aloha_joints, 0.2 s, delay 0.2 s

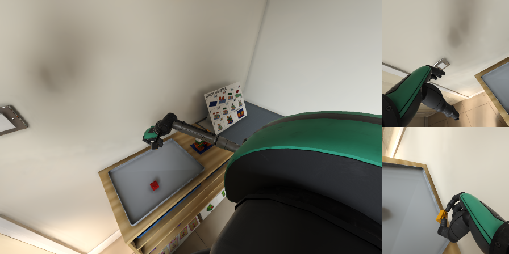R joints 24 44 -26 96 40 -59 -8, 546 -289 141, 13 -21 -97, 88 47 1, 11, tips 18 29 107, 18 65 108, 6 45 62, -10 43 56, -22 41 51. L joints 87 22 -46 98 51 -115 51, 494 72 521, 1 1 -100, -100 0 -1, 96, tips 15 12 123, 21 -106 124, 4 -106 125, -13 -107 122, -28 -104 102. Torso joints 373. Base. Head -45 37. Camera 71 -62 645, 55 -57 -61, -71 -70 2
[1.514, 0.389, -0.811, 1.711, 0.895, -2.001, 0.899, 1.00, 0.015, 0.012, 0.123, 0.021, -0.106, 0.124, 0.004, -0.106, 0.125, -0.013, -0.107, 0.122, -0.028, -0.104, 0.102, 0.423, 0.776, -0.455, 1.673, 0.702, -1.024, -0.141, 0.11, 0.018, 0.029, 0.107, 0.018, 0.065, 0.108, 0.006, 0.045, 0.062, -0.010, 0.043, 0.056, -0.022, 0.041, 0.051, 0.373, 0.000, 0.000, 0.000, -0.789, 0.642]

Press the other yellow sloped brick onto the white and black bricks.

[1.514, 0.389, -0.812, 1.712, 0.895, -2.001, 0.899, 1.00, 0.015, 0.012, 0.123, 0.021, -0.106, 0.124, 0.004, -0.106, 0.125, -0.013, -0.107, 0.122, -0.028, -0.104, 0.102, 0.220, 0.957, -0.286, 1.733, 0.729, -0.968, -0.008, 0.00, 0.017, 0.037, 0.103, 0.019, 0.057, 0.104, 0.006, 0.045, 0.062, -0.010, 0.043, 0.057, -0.022, 0.042, 0.051, 0.373, 0.000, 0.000, 0.000, -0.789, 0.642]
